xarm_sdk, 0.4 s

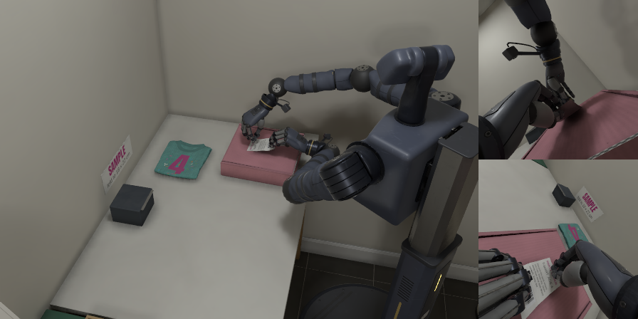R 651 -1 100, 0 0 -100, 29 96 0, 0, tips 15 42 124, 21 51 126, 4 50 125, -12 51 121, -28 53 109. L 584 -43 103, 75 43 -51, -46 -23 -86, 0, tips 14 -41 123, 21 -53 124, 3 -51 124, -12 -47 120, -27 -50 110. Base. Camera -474 1068 1264, 58 -51 -63, -66 -75 0
right.set_servo_cartesian([651.4, -0.9, 100.4, -179.8, 0.0, 162.9])
right.set_gripper_position(0)
right.move_thumb(14.6, 41.6, 123.8)
right.move_index(21.5, 51.2, 125.7)
right.move_middle(4.4, 50.0, 124.7)
right.move_ring(-12.2, 50.6, 121.4)
right.move_little(-27.9, 53.2, 109.5)
left.set_servo_cartesian([584.2, -43.1, 103.3, -120.9, 1.1, -60.9])
left.set_gripper_position(0)
left.move_thumb(14.3, -41.4, 123.4)
left.move_index(21.1, -52.5, 124.2)
left.move_middle(3.3, -51.4, 124.3)
left.move_ring(-12.2, -47.0, 120.4)
left.move_little(-27.0, -50.0, 109.5)
base.move(0.0, 0.0, 0.0)

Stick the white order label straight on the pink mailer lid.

right.set_servo_cartesian([650.5, -1.2, 87.5, -179.8, 0.0, 162.9])
right.move_thumb(14.7, 44.8, 123.2)
right.move_index(21.2, 48.2, 124.6)
right.move_middle(4.5, 49.5, 125.0)
right.move_ring(-12.2, 51.4, 121.1)
left.set_servo_cartesian([584.3, -43.0, 103.4, -120.9, 1.1, -60.9])
left.move_thumb(13.9, -51.8, 119.4)
left.move_index(20.4, -44.6, 120.6)
left.move_middle(4.6, -45.2, 121.0)
left.move_ring(-12.2, -46.8, 120.3)
left.move_little(-27.1, -50.0, 109.5)
base.move(0.1, 0.0, 0.0)
